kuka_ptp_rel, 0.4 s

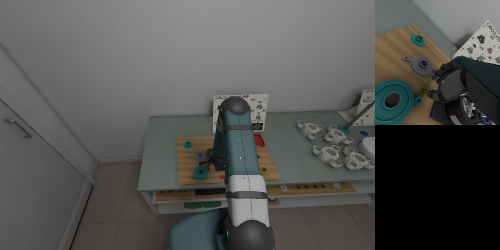R joints 12 63 118 -38 0, 518 -78 827, 0 0 -100, 98 -20 0, 27, tips 15 26 125, 24 68 126, 6 68 125. Torso joints 787. Camera 18 158 1739, 67 -12 -73, -18 -98 0

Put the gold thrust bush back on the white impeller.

PTP_REL {A1 1.06, A2 3.58, A3 -3.24, A4 -0.38, A5 -0.09}
GRIP(26.8)
SET_middle({middle_x 0.0, middle_y -1.0, middle_z 0.0})
